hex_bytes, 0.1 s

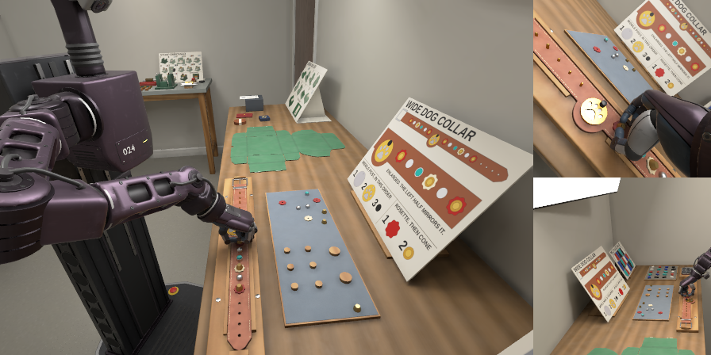R -76 438 494, 0 100 0, 97 0 25, 3, tips 15 27 90, 15 48 91, 6 37 58, -8 35 51, -18 34 46. Camera 1339, -2 48 88, 100 4 0

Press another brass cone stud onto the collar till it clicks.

7F57FA814800800800FF480D84C7CC80D7BF7C98008007F38008007F3800800800
